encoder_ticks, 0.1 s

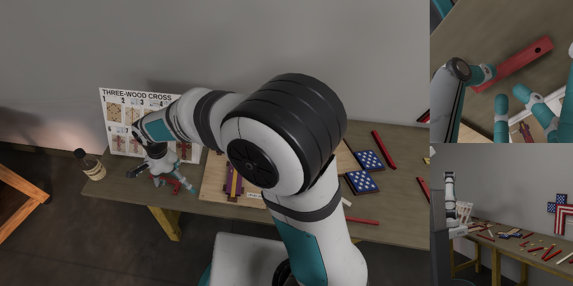R joints -56 25 108 0 48 62, 342 424 42, 0 0 -100, 99 -11 0, 29, tips 0 -22 147, 112 -36 130, 13 18 146, -13 18 147, -113 -37 129. Torso joints 527. Base. Camera 14 200 705, 60 9 -80, 15 -99 0
1408,2328,3274,2050,2589,2756,29,0,-22,147,112,-36,130,13,18,146,-13,18,147,-113,-37,129,527,0,0,2048

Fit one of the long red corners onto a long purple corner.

1408,2343,3279,2050,2569,2756,29,0,-22,147,113,-37,129,14,18,146,-13,18,147,-113,-37,129,527,0,0,2048
